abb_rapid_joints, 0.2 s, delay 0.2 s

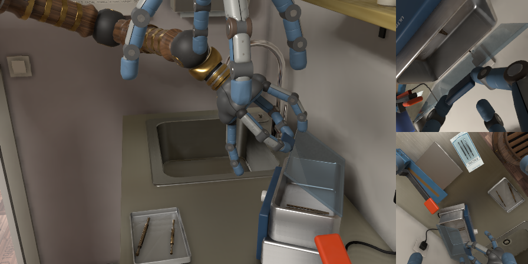R joints -46 105 74 112 71 99 21, 595 -323 510, 0 0 -100, 0 100 0, 195, tips 0 -110 179, 109 0 179, 0 109 179, -109 0 179. L joints 33 68 -91 105 -149 58 141, 814 -56 259, 67 -39 -64, 50 87 0, 45, tips 0 30 179, 138 0 162, -1 -34 181, -45 0 179. Torso joints 529. Camera 473 -830 649, 17 89 -41, 98 -19 0
T_ROB_R: MoveAbsJ [-46.1,104.5,74.3,111.7,70.6,98.6,20.9], vmax, fine, tool0;
T_ROB_R: g_MoveTo 195.4;
T_ROB_R: Set_thumb [0.0,-109.6,178.9];
T_ROB_R: Set_index [109.4,0.0,179.0];
T_ROB_R: Set_middle [0.0,109.4,179.0];
T_ROB_R: Set_ring [-109.4,0.0,179.0];
T_ROB_L: MoveAbsJ [32.8,67.5,-91.1,104.6,-149.0,58.0,140.6], vmax, fine, tool0;
T_ROB_L: g_MoveTo 44.9;
T_ROB_L: Set_thumb [0.0,30.3,178.9];
T_ROB_L: Set_index [138.1,0.0,161.6];
T_ROB_L: Set_middle [-1.4,-34.2,180.5];
T_ROB_L: Set_ring [-44.8,0.0,178.8];
Set_torso [528.6];

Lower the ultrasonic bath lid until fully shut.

T_ROB_R: MoveAbsJ [-46.1,104.5,74.3,111.7,70.7,98.6,20.9], vmax, fine, tool0;
T_ROB_L: MoveAbsJ [35.9,62.9,-95.9,104.9,-154.9,55.4,141.5], vmax, fine, tool0;
T_ROB_L: g_MoveTo 30.0;
T_ROB_L: Set_thumb [0.0,23.1,175.7];
T_ROB_L: Set_index [138.8,0.0,160.9];
T_ROB_L: Set_middle [-0.8,-21.6,175.7];
T_ROB_L: Set_ring [-44.9,0.0,178.7];
